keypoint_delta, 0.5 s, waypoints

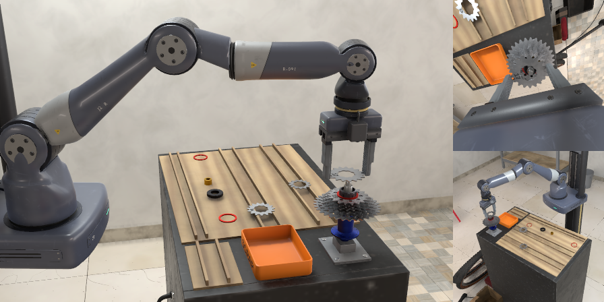R 235 441 1026, -1 100 0, 98 1 18, 73. Base. Camera 624, -1 36 93, 100 1 0

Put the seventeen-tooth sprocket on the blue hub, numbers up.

R504520494510501501489500497 B500500500
